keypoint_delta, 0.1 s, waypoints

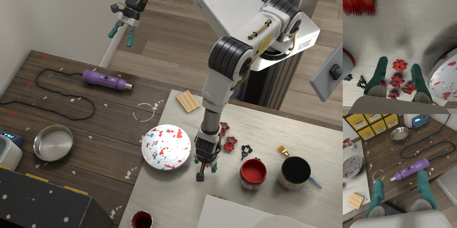R -252 1057 906, -45 57 -68, -84 0 55, 72. L 54 1213 458, 0 100 0, -85 0 52, 51. Camera 1256, -5 88 48, 100 6 0

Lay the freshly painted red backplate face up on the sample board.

R500500500500500499500500500 L509500523490500464511500535
